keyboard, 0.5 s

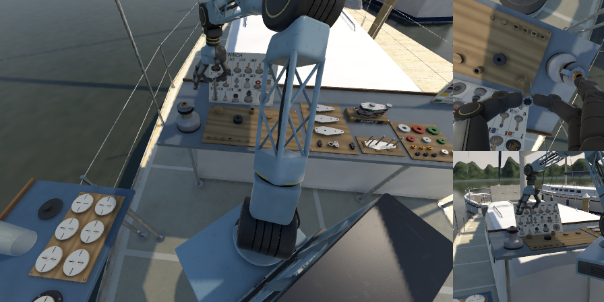R -62 515 833, -3 100 0, -99 -3 -17, 15, tips 0 -22 157, 30 95 176, 0 17 160, -30 96 175. Base. Camera 770, 0 79 61, 100 0 0

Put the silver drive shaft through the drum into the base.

> a120 r18 s29 x15
